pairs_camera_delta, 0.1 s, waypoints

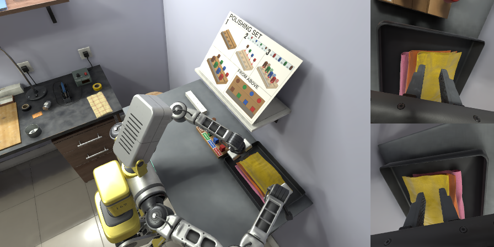R 415 331 1037, 31 33 89, -80 60 6, 26. L 300 170 1168, 40 44 80, 79 -61 -6, 26. Base. Camera 1881, -1 -63 -78

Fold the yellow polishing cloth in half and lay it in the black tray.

R: position x=+0 y=+0 z=+0 rotation rx=+0.0 ry=-0.1 rz=+0.1 | L: position x=+0 y=+0 z=+0 | base forward=+0 left=+0 turn_left=+0.0
